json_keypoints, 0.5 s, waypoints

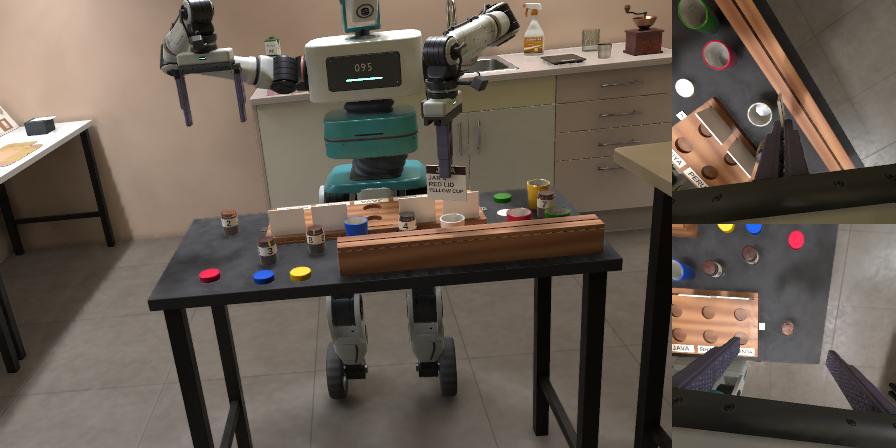R 401 -360 320, 0 0 -100, 0 -100 0, 128. L 585 192 200, 0 0 -100, 94 -34 0, 3. Base. Camera 1987 126 642, -92 -12 -36, -9 99 -10
{"right": {"points": [400.7, -359.6, 439.7, 400.6, -285.6, 319.7, 400.7, -433.6, 319.6]}, "left": {"points": [584.2, 192.1, 319.9, 595.2, 188.5, 199.9, 573.8, 196.3, 199.9]}, "base": [0.0, 0.0, 0.000]}

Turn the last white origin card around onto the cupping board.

{"right": {"points": [400.5, -359.8, 439.6, 400.5, -285.7, 319.6, 400.6, -433.7, 319.5]}, "left": {"points": [542.2, 142.8, 327.2, 547.8, 134.4, 207.2, 537.3, 151.4, 207.2]}, "base": [-0.1, 0.0, 0.000]}
